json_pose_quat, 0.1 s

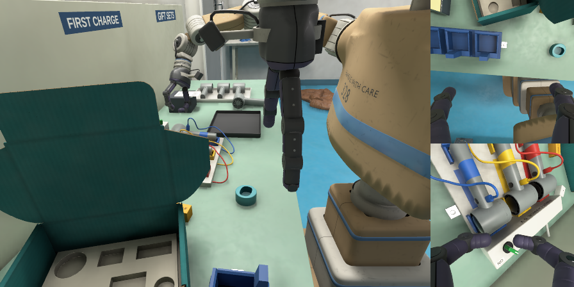R 560 -289 120, 15 54 -83, 46 70 54, 26, tips 0 -22 130, 0 21 131. L 319 240 273, 0 0 -100, 0 -100 0, 126, tips 0 75 146, 0 -74 147. Base. Camera 377 517 419, 6 -88 -47, -100 -4 -5
{"right": {"position": [0.560, -0.289, 0.120], "rotation": [0.001, -0.251, -0.922, -0.294], "gripper": 0.026, "thumb": [0.000, -0.022, 0.130], "index": [0.000, 0.021, 0.131]}, "left": {"position": [0.319, 0.240, 0.273], "rotation": [0.001, -1.000, 0.000, 0.001], "gripper": 0.126, "thumb": [0.000, 0.075, 0.146], "index": [0.000, -0.074, 0.147]}, "base": [0.000, 0.000, 0.000]}

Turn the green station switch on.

{"right": {"position": [0.574, -0.287, 0.120], "rotation": [-0.055, -0.184, -0.950, -0.246]}}
